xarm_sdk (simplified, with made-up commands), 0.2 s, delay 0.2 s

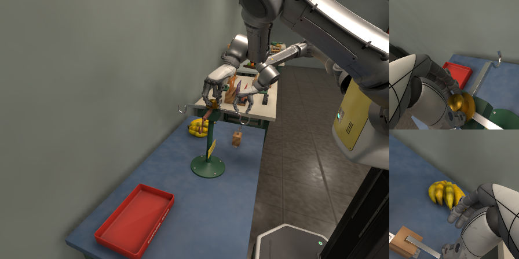R 491 -344 190, 0 0 -100, 100 -1 0, 36, tips 14 25 134, 26 77 135, 7 77 135, -10 43 71. L 581 -25 339, 1 1 -100, -55 -84 -1, 25, tips 15 -29 134, 26 -70 135, 7 -71 135, -12 -47 60. Base. Camera 387 704 616, 30 -82 -48, -93 -36 3
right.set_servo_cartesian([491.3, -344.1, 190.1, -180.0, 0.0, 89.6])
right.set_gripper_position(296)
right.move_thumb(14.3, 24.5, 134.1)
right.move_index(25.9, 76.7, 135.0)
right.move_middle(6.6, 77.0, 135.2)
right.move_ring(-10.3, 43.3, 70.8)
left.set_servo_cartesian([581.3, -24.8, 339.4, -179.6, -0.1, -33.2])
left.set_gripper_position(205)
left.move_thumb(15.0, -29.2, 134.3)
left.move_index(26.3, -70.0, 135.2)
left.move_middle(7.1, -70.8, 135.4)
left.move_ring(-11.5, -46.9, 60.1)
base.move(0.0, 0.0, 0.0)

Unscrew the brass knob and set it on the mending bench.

right.set_servo_cartesian([491.5, -343.9, 190.0, -180.0, 0.1, 89.6])
right.set_gripper_position(295)
right.move_thumb(14.1, 24.7, 134.2)
right.move_index(25.9, 76.9, 135.1)
right.move_middle(6.6, 77.2, 135.3)
right.move_ring(-10.3, 43.3, 70.9)
left.set_servo_cartesian([582.0, -23.6, 339.8, -179.8, 0.3, -41.7])
left.set_gripper_position(224)
left.move_thumb(15.0, -28.0, 134.4)
left.move_index(26.3, -71.1, 135.2)
left.move_middle(7.1, -71.8, 135.4)
left.move_ring(-11.1, -46.4, 60.5)
base.move(-0.1, -0.2, 0.0)
